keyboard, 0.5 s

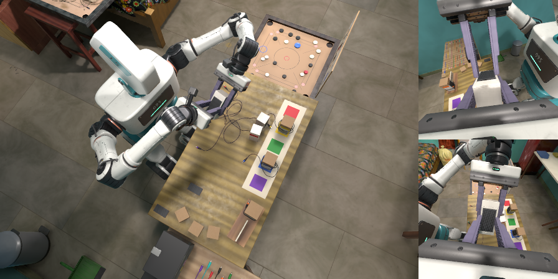R -54 977 463, 42 76 50, 77 0 -64, 37. L -46 1015 473, -48 66 -57, -77 0 64, 49. Base. Camera 1416, -7 95 32, 100 7 0

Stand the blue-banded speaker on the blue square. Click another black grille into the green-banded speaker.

R> a5 r7 s6 x9 L> x10
